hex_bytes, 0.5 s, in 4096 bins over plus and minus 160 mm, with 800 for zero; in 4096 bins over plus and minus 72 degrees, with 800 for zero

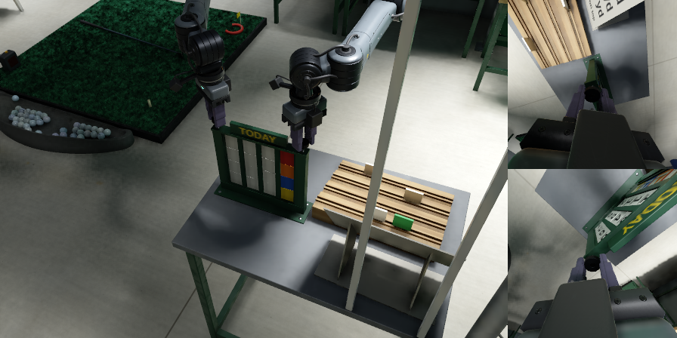R -139 748 910, 0 100 0, 50 0 -86, 28. L 79 747 805, 0 100 0, -83 0 -56, 29. Base. Camera 1022, -4 72 69, 100 6 0

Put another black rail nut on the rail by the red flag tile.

7F780B89080280096FFFF7F880888980280296AFF9800800800
